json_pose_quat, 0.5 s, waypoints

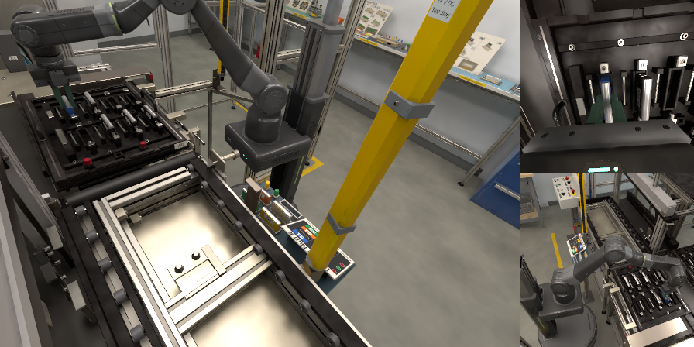R 685 -214 220, 0 0 -100, -99 -11 0, 14. Base. Camera 652 712 686, -49 -56 -67, -82 56 13
{"arm": {"position": [0.685, -0.214, 0.220], "rotation": [0.001, -0.746, 0.666, 0.001], "gripper": 0.014}, "base": [0.000, 0.000, 0.000]}

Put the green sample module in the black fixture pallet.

{"arm": {"position": [0.685, -0.214, 0.228], "gripper": 0.030}}
